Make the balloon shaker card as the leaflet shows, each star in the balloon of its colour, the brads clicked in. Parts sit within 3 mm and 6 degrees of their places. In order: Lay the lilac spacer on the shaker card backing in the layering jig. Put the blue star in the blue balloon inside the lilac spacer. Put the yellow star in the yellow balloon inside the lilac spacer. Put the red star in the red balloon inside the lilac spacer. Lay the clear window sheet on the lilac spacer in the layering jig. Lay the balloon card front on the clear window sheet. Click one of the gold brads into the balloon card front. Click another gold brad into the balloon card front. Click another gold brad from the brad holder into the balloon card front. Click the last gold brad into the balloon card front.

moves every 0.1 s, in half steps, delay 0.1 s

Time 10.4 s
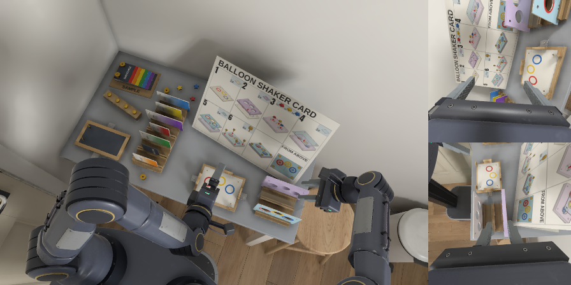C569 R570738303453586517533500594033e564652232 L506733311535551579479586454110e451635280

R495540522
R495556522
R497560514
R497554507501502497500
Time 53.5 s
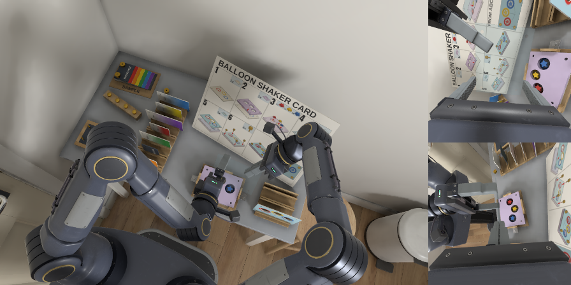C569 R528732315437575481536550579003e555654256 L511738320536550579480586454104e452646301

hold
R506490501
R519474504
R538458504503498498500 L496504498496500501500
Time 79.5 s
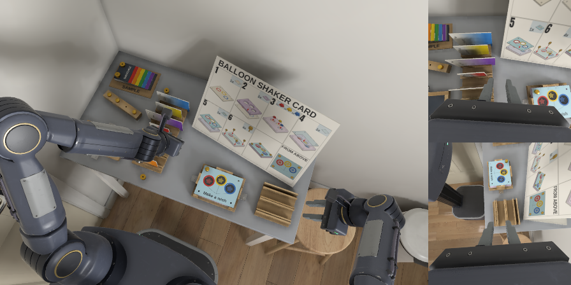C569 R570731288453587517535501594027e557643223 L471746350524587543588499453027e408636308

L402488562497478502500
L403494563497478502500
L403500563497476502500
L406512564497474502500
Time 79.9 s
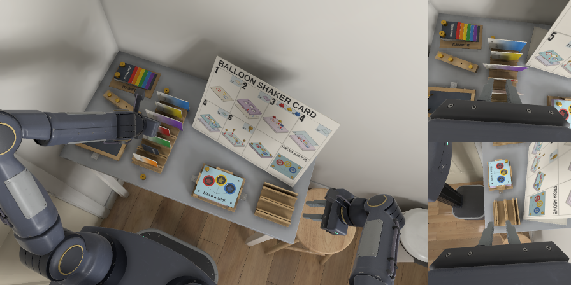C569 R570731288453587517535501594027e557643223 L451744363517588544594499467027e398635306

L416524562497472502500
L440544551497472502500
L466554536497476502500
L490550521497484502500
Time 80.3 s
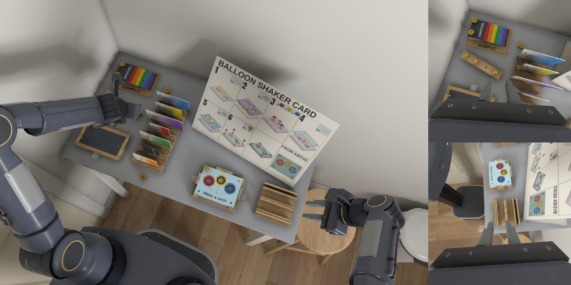C569 R570731288453587517535501594027e557643223 L435748374508590543599499483027e394639311

L499538510498492501500
L502518503500496500500
hold
L499498498
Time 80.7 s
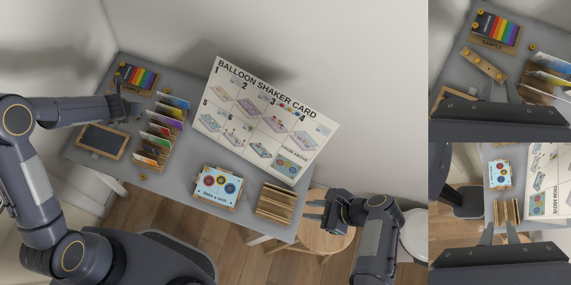C569 R570732288453587517535501594027e557643223 L433757378503591542600500493027e399643317

hold
L500502500
L500514507
L502528513
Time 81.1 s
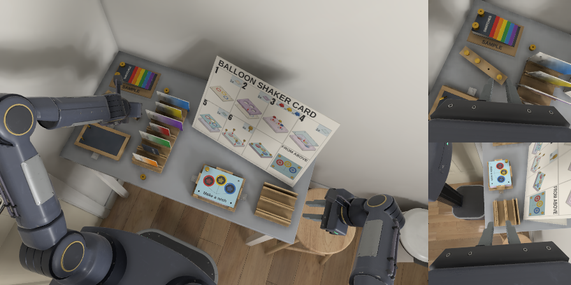C569 R570731288453587517535501594027e557643223 L433758379503591542600500494027e399643317

L501538516
L500538514
L499532510
L499522506
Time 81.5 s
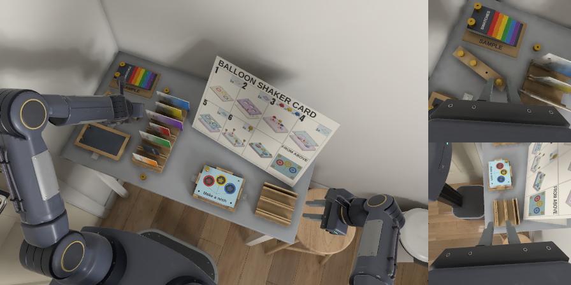C569 R570731288453587517535501594027e557643223 L434766382503591542600500494027e402648322

L498512501
hold
L499498498
L499498498502500499473
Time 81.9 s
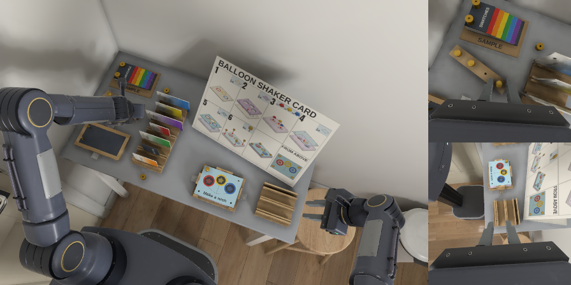C569 R570731288453587517535501594027e557643223 L434768383503591542600500494027e404650324

hold
hold
hold
hold
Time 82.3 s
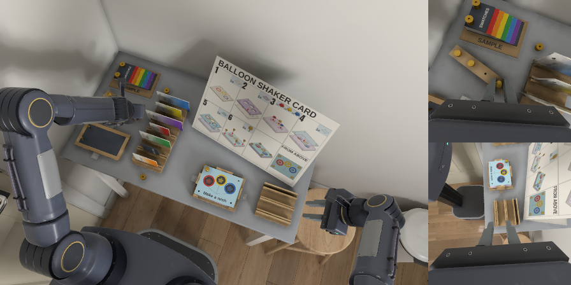C569 R570731288453587517535501594027e557643223 L434768383503590543600500494014e404650324

hold
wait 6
L501478497500502500500
L499452496
L504424488500510500500
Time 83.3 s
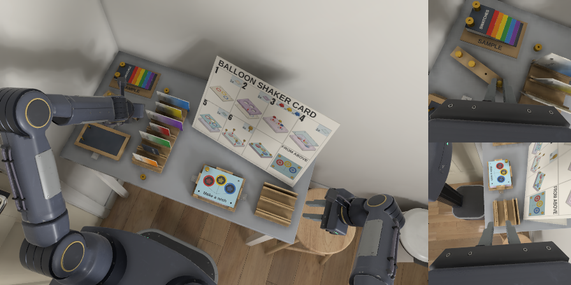C569 R570732288453587517535501594027e557643223 L434765383503590543600500493013e403649323

L510410479500518500500
L527406465500526500500
L544416450498530501500
L564436441498532501500
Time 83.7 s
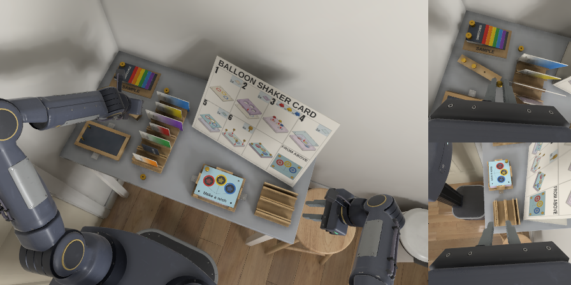C569 R570731288453587517535501594027e557643223 L437750379508590542598500482013e394641313

L577458435499534498500
L588478433499532498500
L590492434500530500500
L593504434500528500500
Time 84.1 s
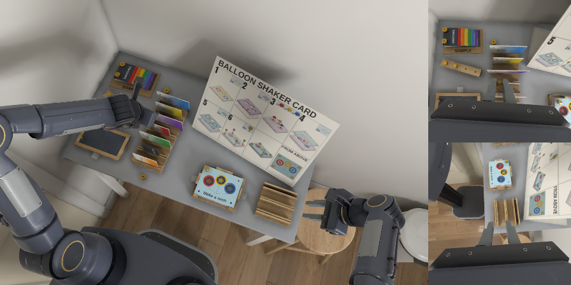C569 R570731288453587517535501594027e557643223 L455740364518591538590500457013e393636307

L592512435500528500500
L593516434499528498500
L591518438499524498500
L593522437499524498500
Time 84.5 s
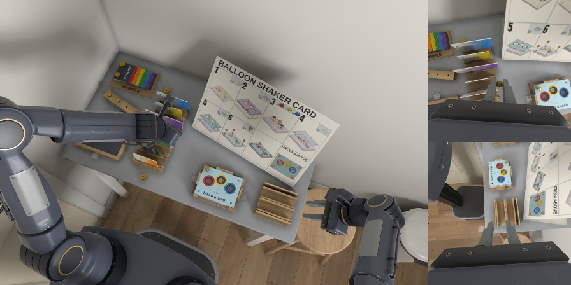C569 R570732288453587517535501594027e557643223 L474742351525591534580500440013e402637310

L593524437502524499500
L591526438502524499500
L589526439500522500500
L589526439499522498500
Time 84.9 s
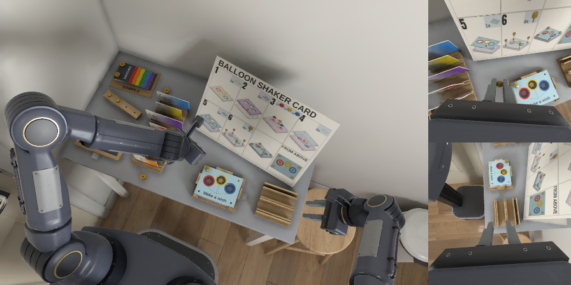C569 R570732288453587517535501594027e557643223 L494748339531591529569500427013e416641314

L588526438499522498500
L588526438500522500500
L585526440500522500500
L575526446502520499500
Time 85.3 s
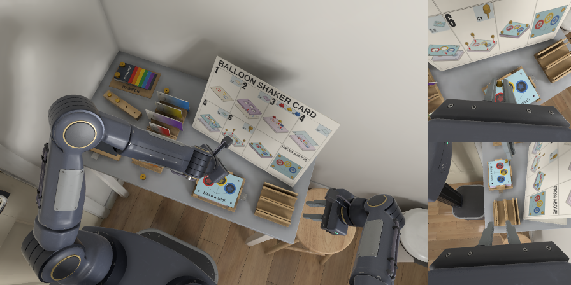C569 R570732288453587517535501594027e557643223 L513754326535591524557500418013e432647316

L560526453501518497500
L540522467499516498500
L523520480499512498500
L510512489
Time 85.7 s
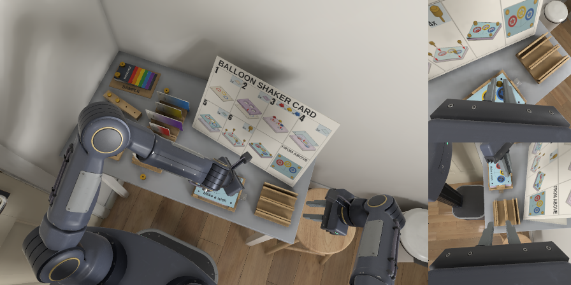C569 R570732288453587517535501594027e557643223 L525759318538591519546500411013e444654316

L502504496500502500500
hold
hold
hold
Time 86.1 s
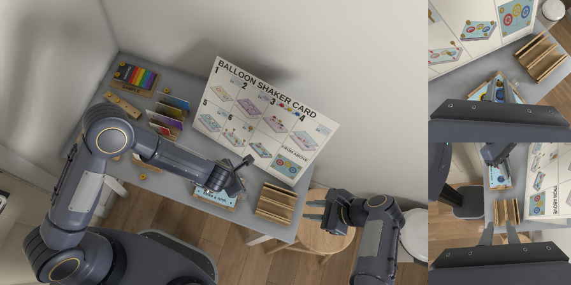C569 R570732288453587517535501594027e557642223 L526760317538591518544499410013e446655316

hold
L496498501
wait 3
L504508502
L508516505
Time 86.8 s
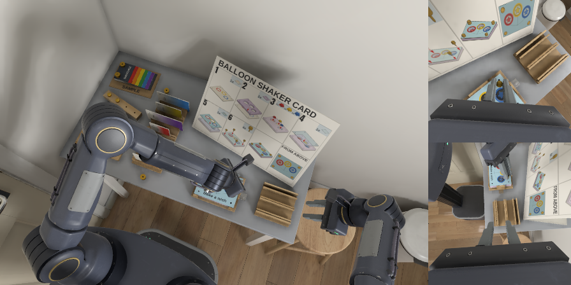C569 R570732288453587517535501594027e557643223 L526760317538591518544499410013e445655316

L507522503
L503522501
L500522500
L497520499
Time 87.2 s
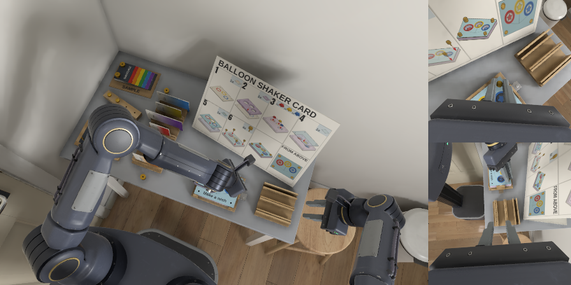C569 R570732288453587517535501594027e557643223 L527764318538591518544500410013e448658317

L497518499
L497522499
L497522499
hold
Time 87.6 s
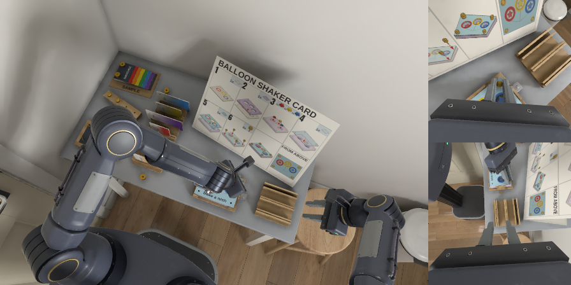C569 R570731288453587517535500594027e557642223 L528766318539590519544500410013e449659317

hold
hold
L496516501
L496510501
L494504499
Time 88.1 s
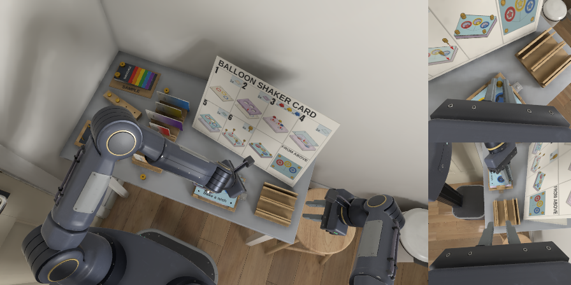C569 R570732288453587517535501594027e557643223 L528766318539590519544500410013e449659317

L496498498501500502514
hold
L496498498500500500500
hold
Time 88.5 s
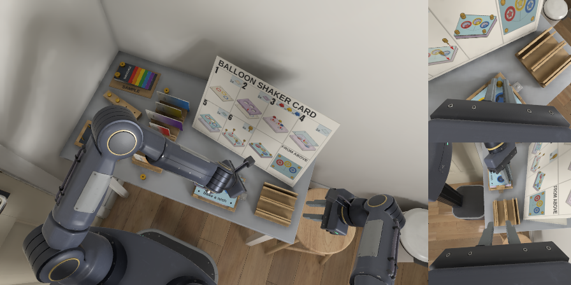C569 R570732288453587517535501594027e557643223 L528766318538590519544500410013e449659317

hold
hold
L498494501
L493474504500496500500
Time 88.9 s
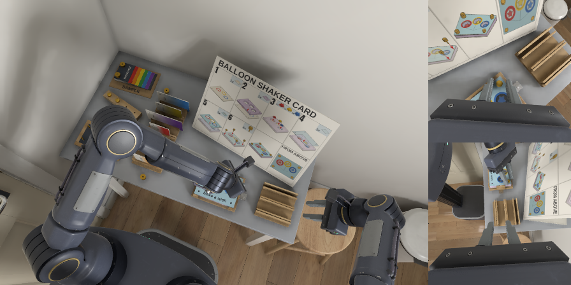C569 R570731288453587517535501594027e557642223 L527766318538590519544500410027e449659317

L482452509500492500500
L452446529502484499500
L424454548503478498500
L409464557503474498500
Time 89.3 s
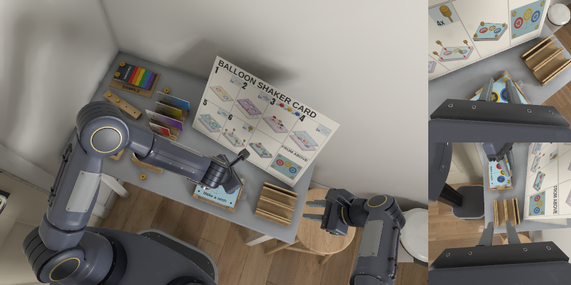C569 R570732288453587517535501594027e557642223 L521758322537590522551500414027e443653316

L403470561502474499500
L402474562502474499500
L400474563503472498500
L402476562503472498500
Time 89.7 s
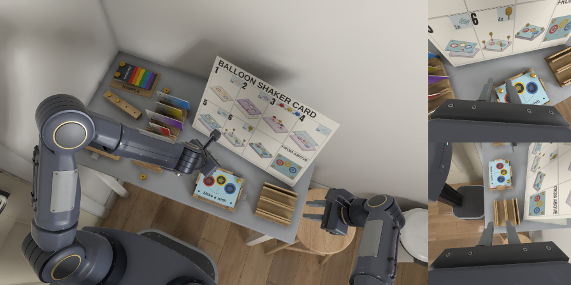C569 R570732288453587517535501594027e557643223 L501751335533589530566501425027e428644315

L400478563503472501500
L400482563503472501500
L402484562503470498500
L399486561503468498500
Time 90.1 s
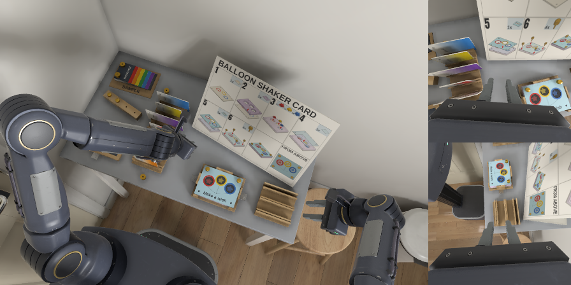C569 R570732288453587517535501594027e557643223 L481747348527588538580501440027e415639312

L397488562503468498500
L399492561504470499500
L398494564504470499500
L398498564503468498500
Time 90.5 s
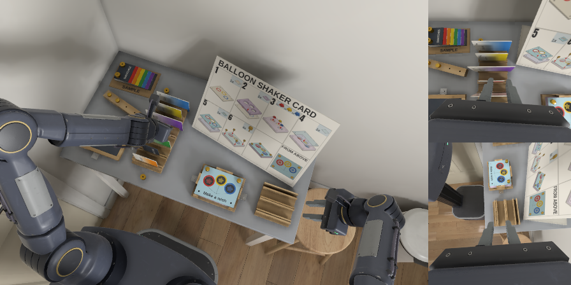C569 R570731288453587517535501594027e557643223 L460745361519587546592502460027e405636308

L402504562503468498500
L399510561503470498500
L402516559504472499500
L401522560504470499500
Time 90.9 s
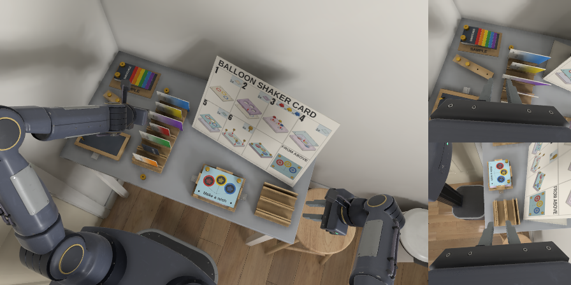C569 R570731288453587517535501594027e557643223 L440747374510586551598501481027e399636308

L409530557503472498500
L420536553502474499500
L435538543502478499500
L458534527503484501500
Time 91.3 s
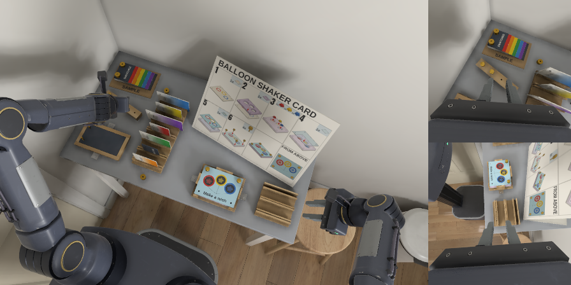C569 R570731288453587517535501594027e557643223 L422754385500585553600500500027e397640313

L476528518503488501500
L489516509
hold
L499498498
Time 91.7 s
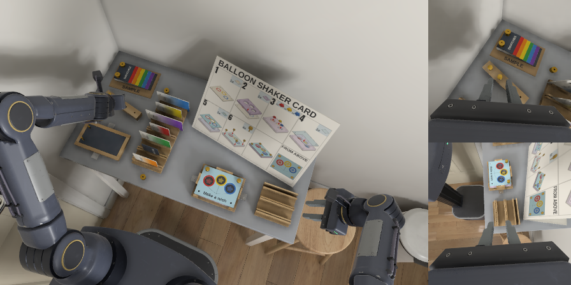C569 R570731288453587517535501594027e557643223 L417759389496584554600500507027e398645318

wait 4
L501500497
hold
hold
L499498498
hold
L499504506
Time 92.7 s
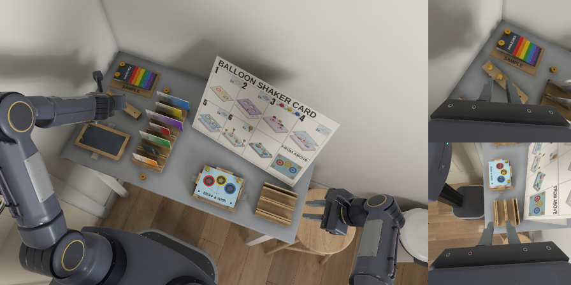C569 R570731288453587517535501594027e557643223 L417759389496584554600500507027e398645318

L499518517
L499528524
L498532525
L498530518
